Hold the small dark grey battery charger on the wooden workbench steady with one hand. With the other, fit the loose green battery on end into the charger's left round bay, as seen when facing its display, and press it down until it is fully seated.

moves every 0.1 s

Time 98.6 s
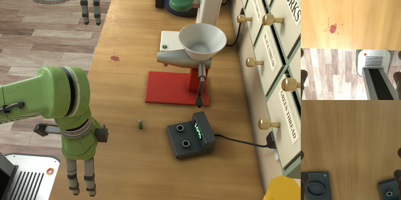C552 R466643316500600500508500600126t518426647i518574647m482574647r482426647e390597317 L458620438500600500492500400126t518574647i518426647m482426647r482574647e387585425

R498499500 L498499499t500499500i500501500m500501500r500499500
R501500500500500499500 L500501497500500499500t500494500i500506500m500506500r500494500
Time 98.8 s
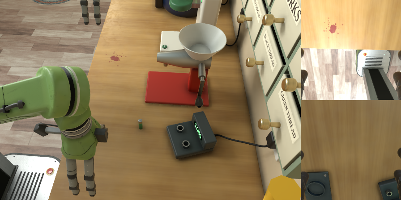C552 R466643316500600500508500600126t518426647i518574647m482574647r482426647e390597317 L458620438500600500492500400126t518574647i518426647m482426647r482574647e386584425

R504500500500500497500 L502503492500500497500t500488500i500512500m500512500r500488500
R508501501500500495500 L504506486499501495500t500488500i500512500m500512500r500488500
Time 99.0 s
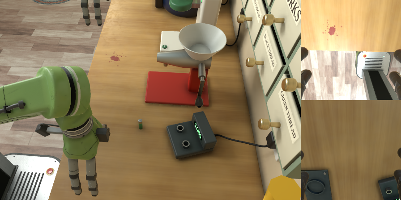C552 R468643316502600500508500600126t518426647i518574647m482574647r482426647e391597317 L459621436503600500492500400115t518565647i518435647m482435647r482565647e386586425

R512502502500499493500 L506508481499501493500t500491500i500511500m500511500r500489500
R516502503499499490500 L508511476499500491500t500494500i500511500m500511500r500489500
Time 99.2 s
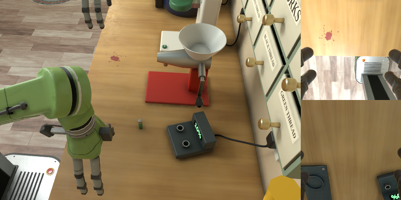C552 R471643317508600500507500600126t518426647i518574647m482574647r482426647e391599317 L461623432508600499491500400103t518560647i518441647m482441647r482559647e386590423

R520502503499499488500 L511514471499501489500t500495500i500511500m500511500r500489500
R524504504500500486500 L513516466498501487500t500495500i500511500m500511500r500489500
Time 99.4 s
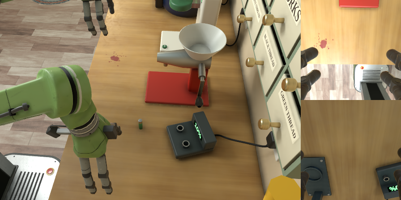C552 R476644317516599499507500600126t518426647i518574647m482574647r482426647e391602318 L464626426516599498490500400093t518556647i518448647m482448647r482552647e384596421

R527504505500500485500 L514519462498501485500t500494500i500511500m500511500r500489500
R528505505499499484500 L515520460498501484500t500493500i500511500m500511500r500489500
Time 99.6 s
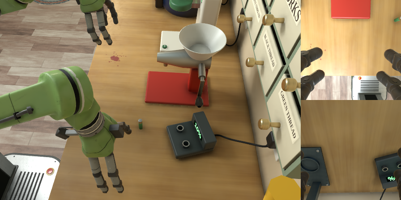C552 R483645318526597499507499600126t518426647i518574647m482574647r482426647e392606318 L468630417526596497490500401083t518553647i518454647m482454647r482546647e383603418

R529505505499499483500 L516521459498501484500t500492500i500511500m500511500r500489500
R529505505499499483500 L516520459498501484500t500491500i500512500m500512500r500488500
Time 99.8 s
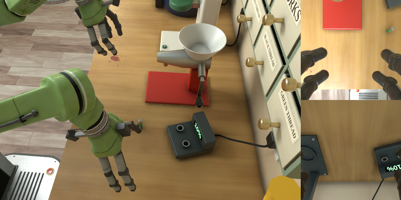C552 R487646319534594498506500600126t518426647i518574647m482574647r482426647e392609319 L471633411534594496489499401075t518549647i518459647m482459647r482541647e380610415

R529505505499499483500 L516521459498502483500t500491500i500512500m500512500r500488500
R529505505499499483500 L516521459498502483500t500491500i500512500m500512500r500488500
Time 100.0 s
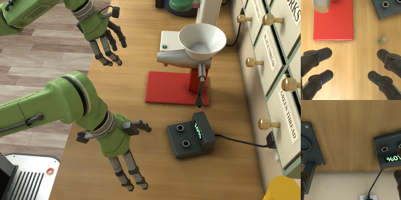C552 R494647320544590498505500600126t518426647i518574647m482574647r482426647e392612320 L475638403545589494488500401062t518544647i518466647m482466647r482534647e378617413

R529506506500499482500 L515521460498501483500t500490500i500512500m500512500r500488500
R528505506500499483500 L515520461498501484500t500488500i500506500m500506500r500494500
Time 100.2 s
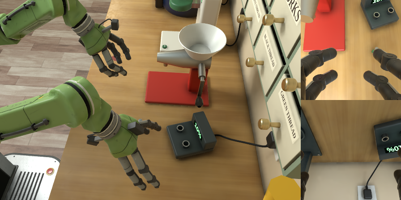C552 R502649322557582498505499600126t518426647i518574647m482574647r482426647e392615320 L479643392557582493487500401046t518536647i518474647m482474647r482526647e375622410

R527506505499499483500 L515521461498501484500t500488500i500506500m500506500r500494500
R525505505499499484500 L514519464498501485500t500487500
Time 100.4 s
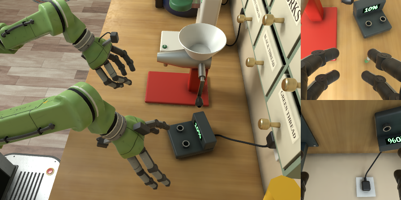C552 R508650323565576498504500600126t518426647i518574647m482574647r482426647e392618321 L483647384565575491486500401036t518529647i518476647m482476647r482524647e373627408

R522505505499499486500 L512518468498501487500t500496499i500509498m500509498r500491498
R518503504500499488500 L510514473498501489500t500490497i500518494m500518494r500482494
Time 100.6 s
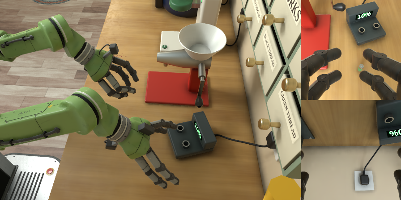C552 R513651324572570498503500600126t518426647i518574647m482574647r482426647e392620321 L486651378571570490486500401028t518524647i518481646m482481646r482519646e371630407

R515503503500500490500 L508512478498501490500t500497499i500503499m500503499r500497499
R511503502500500492500 L506509483499501492500t500498500i500494501m500494501r500506501
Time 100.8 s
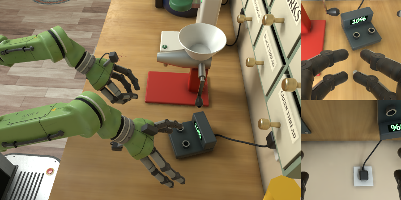C552 R516651324575566498503499600126t518426647i518574647m482574647r482426647e392621321 L487652374574566489485500401015t518520645i518489643m482489643r482511643e370632406

R508502502499500494500 L504507486499501494500
R505500501500500496500 L502504491t500501501
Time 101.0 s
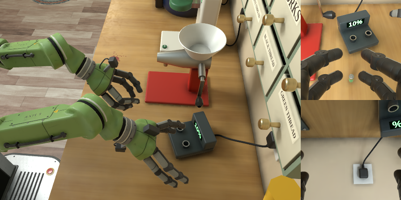C552 R519652325578562497503500600126t518426647i518574647m482574647r482426647e392621322 L488654371577562488485500401026t518521646i518480646m482480646r482520646e370634405

hold
L500499500500500499500
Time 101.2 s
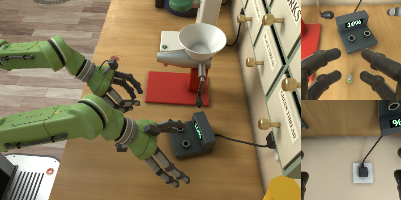C552 R519652325579562498503499600126t518426647i518574647m482574647r482426647e393621322 L489655370578562488485500401027t518522646i518478646m482478646r482522646e369634405

L499499501
hold
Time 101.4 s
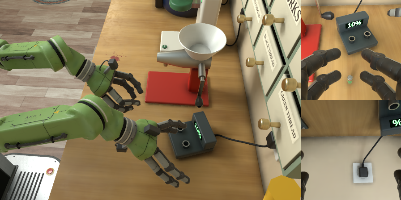C552 R519652325579562498503499600126t518426647i518574647m482574647r482426647e392621322 L489654370578562488485500401027t518522647i518478646m482478646r482522646e369634405

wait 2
R498499500
hold
L498499501
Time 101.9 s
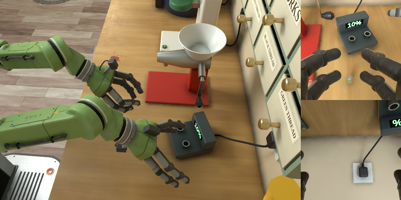C552 R519652325579562498503499600126t518426647i518574647m482574647r482426647e392622322 L489654370578562488485500401027t518521647i518478646m482478646r482522646e369634405

R498498500
hold
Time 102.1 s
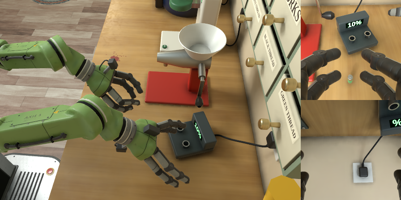C552 R519651325579562498503499600126t518426647i518574647m482574647r482426647e392622322 L488654371578562488485500401027t518521647i518478646m482478646r482522646e369634405

R498500500 L499500500
R499505500e502505500 L499505500e502505499
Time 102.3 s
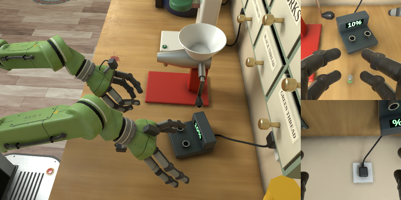C552 R519651324579562498503500600126t518426647i518574647m482574647r482426647e392622322 L488655371578562488485500401027t518521647i518478646m482478646r482522646e369634405

R499514500e502513500 L499513500e502514499
R499521500e502520500 L499521500e502521500
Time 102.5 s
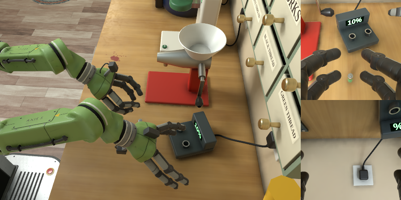C552 R519656324579562498503499600126t518426647i518574647m482574647r482426647e392624322 L488658371578562488485500401027t518521647i518478646m482478646r482522646e369637405

R499525500e501522500 L499525500e502523500
R499524500e501522500 L499525500e501523500
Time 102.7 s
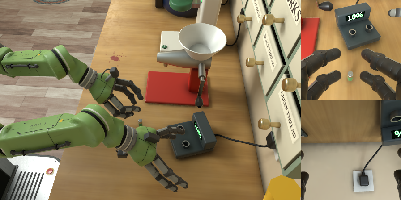C552 R519660324579562498503499600126t518426647i518574647m482574647r482426647e392629322 L489663371578562488485500401027t518521647i518478646m482478646r482522646e369641405

R498521500e501521500 L499522500e502522500
R498514500e502518500 L498514500e503519499
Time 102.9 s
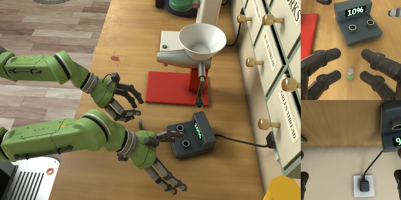C552 R519666324579562498503499600126t518426647i518574647m482574647r482426647e392634322 L489669370578562488485500401027t518521647i518478646m482478646r482522646e369646405

hold
hold
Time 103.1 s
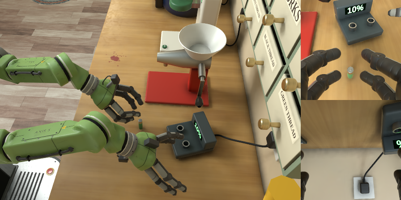C552 R519666324579562498503499600126t518426647i518574647m482574647r482426647e392637322 L488669370578562488485500401028t518521647i518478646m482478646r482522646e369649405

hold
hold
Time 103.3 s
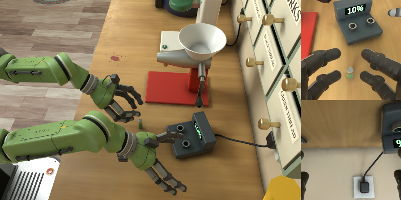C552 R519666324579562498503499600126t518426647i518574647m482574647r482426647e392636322 L488669370578562488485500401028t518521647i518478646m482478646r482522646e369649405

hold
L503503500
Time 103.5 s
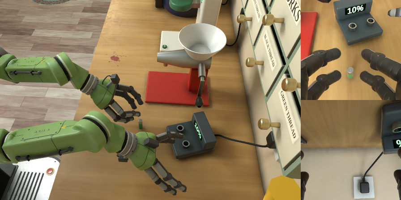C552 R519666324579562498503499600126t518426647i518574647m482574647r482426647e392636322 L489669370578562488485500401028t518521647i518478646m482478646r482522646e369649405

L507506499
L509512499
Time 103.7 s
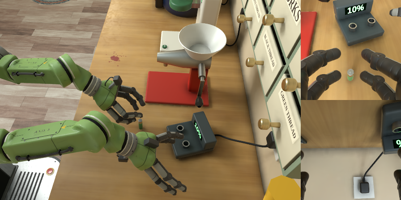C552 R519666324579562498503499600126t518426647i518574647m482574647r482426647e392636322 L491671370578562488485500401028t518521647i518478646m482478646r482522646e370649405

L509516498
L507519498
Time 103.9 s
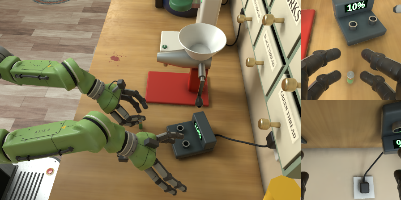C552 R519666324579562498503499600126t518426647i518574647m482574647r482426647e392636322 L493675370578562488485500401028t518521647i518478646m482478646r482522646e372649404

L504519499
L502516500
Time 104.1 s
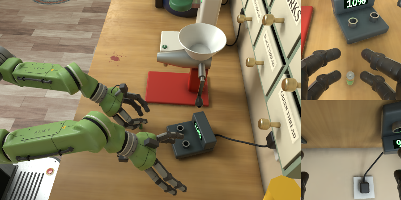C552 R519666324579562498503499600126t518426647i518574647m482574647r482426647e392636322 L494679370578562488485500401028t518521647i518478646m482478646r482522646e373650404

L500512500
hold
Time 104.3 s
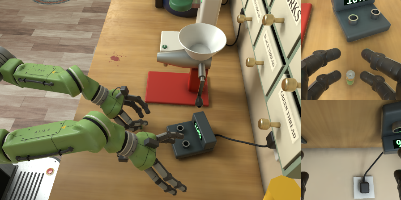C552 R519666324579562498503499600126t518426647i518574647m482574647r482426647e392636322 L494681370578562488485500401028t518521647i518478646m482478646r482522646e373650404

hold
hold
L499500500m500509499r500491499
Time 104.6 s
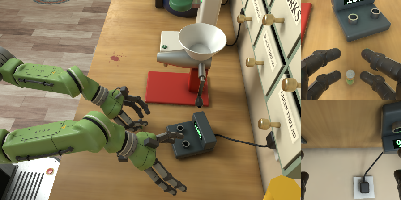C552 R519666324579562498503499600126t518426647i518574647m482574647r482426647e392636322 L494681370578562488485500401028t518521647i518478646m482478646r482522646e373650404

Lm500513496r500487496
Lm500513495r500487495
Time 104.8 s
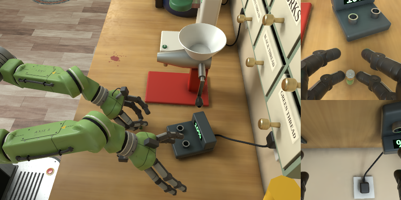C552 R519666324579562498503499600126t518426647i518574647m482574647r482426647e392636322 L494681370578562488485500401028t518522647i518478646m482486644r482514644e373650404

Lm500513495r500487495
Lm500513494r500488494
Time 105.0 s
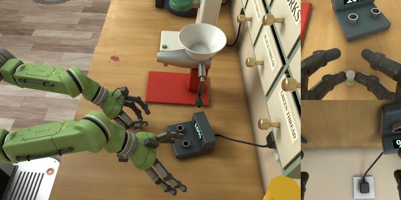C552 R519666324579562498503499600126t518426647i518574647m482574647r482426647e392636322 L494681370578562488485500401028t518522647i518478646m482488643r482512643e373650404

Lr500488494
Lr500488494
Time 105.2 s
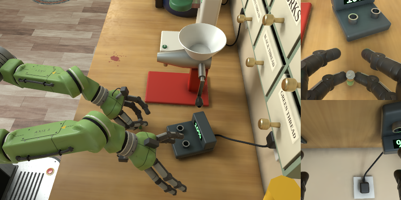C552 R519666324579562498503499600126t518426647i518574647m482574647r482426647e392636322 L494681370578562488485500401028t518522647i518478646m482488643r482512643e373650404

hold
hold
R503503500 L499494500
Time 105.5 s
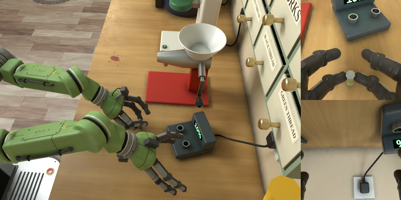C552 R519666324579562498503499600126t518426647i518574647m482574647r482426647e392636322 L494681370578562488485500401028t518522647i518478646m482488643r482512643e373650404

R508508500 L501488500
R513514500 L504482499
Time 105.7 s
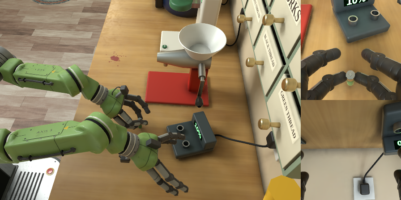C552 R520668324579562498503499600126t518426647i518574647m482574647r482426647e394635322 L494679369578562488485500401028t518522647i518478646m482488643r482512643e373650404

R514521500 L509479499
R511525500 L516476497
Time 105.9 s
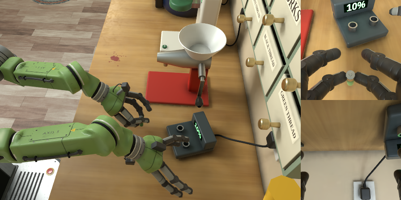C552 R524672324579562498503499600126t518426647i518574647m482574647r482426647e397633322 L496675369578561488485500401028t518522647i518478646m482488643r482512643e375648403

R507526500 L523476496
R503522500 L528478495
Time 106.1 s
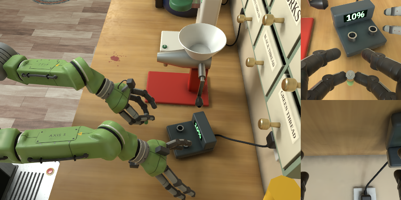C552 R526678324579562498503500600126t518426647i518574647m482574647r482426647e399632322 L501671368578562488485500401028t518522647i518478646m482488643r482512643e380645402

R500516500 L530482495
R498510500 L532487494
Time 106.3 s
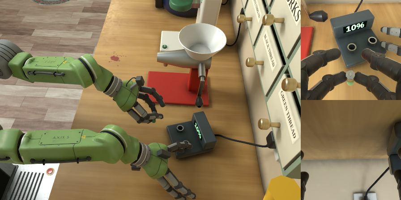C552 R526682324579562498503499600126t518426647i518574647m482574647r482426647e400632322 L508667367578562488485500401028t518522647i518478646m482488643r482512643e386641400

R498507500 L533490494
R498505500 L533495494
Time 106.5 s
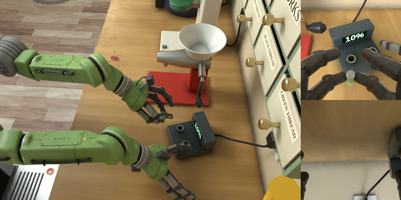C552 R526683324579561498503499600126t518426647i518574647m482574647r482426647e400631322 L515665366578562488485500401028t518522647i518478646m482488643r482512643e393636398

R497505500 L531500495
R497506501 L525505496
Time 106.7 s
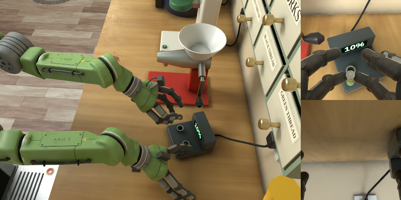C552 R527684324579561498503499600126t518426647i518574646m482574647r482426647e400631322 L522665364578562488485500401028t518522647i518478646m482488643r482512643e399631396

L519509497
R497505501 L511511498
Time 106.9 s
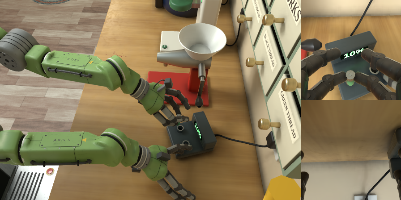C552 R527684324579561499503498600126t518426647i518574646m482574647r482426647e401631322 L526667364578562488485500401028t518522647i518478646m482488643r482512643e403627395

L505510500
L500506501
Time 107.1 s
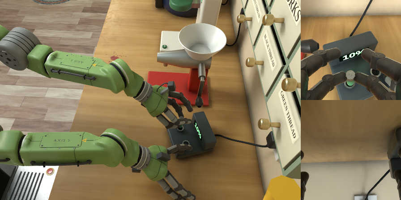C552 R527684324579561499503498600126t518426647i518574646m482574647r482426647e401631321 L527668363578562488485500401028t518522647i518478646m482488643r482512643e405626395

L499502501
hold
